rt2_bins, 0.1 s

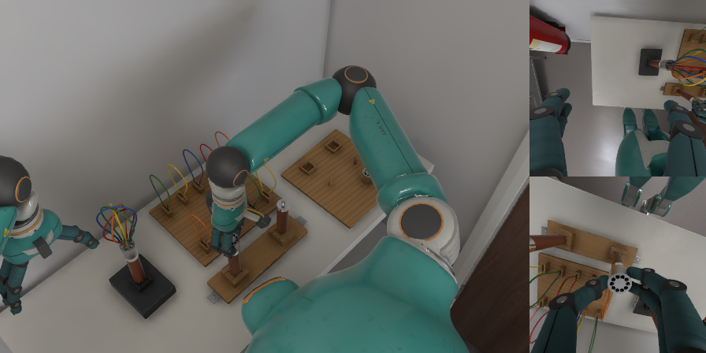R 351 -99 173, 0 1 -100, -34 94 1, 21, tips 0 -19 145, 12 20 146, -12 19 146. L 430 209 352, 2 1 -100, 0 -100 -1, 126, tips 0 75 145, 12 -74 147, -12 -74 147. Base. Camera -105 275 1155, 42 -43 -80, -72 -70 0

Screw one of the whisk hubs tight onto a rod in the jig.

0 128 128 128 128 128 128 224 128 117 133 128 136 130 128 137 131 128 128 128 128 128 128 0 128 128 128 128 128 128 128 128 128 128 128 128
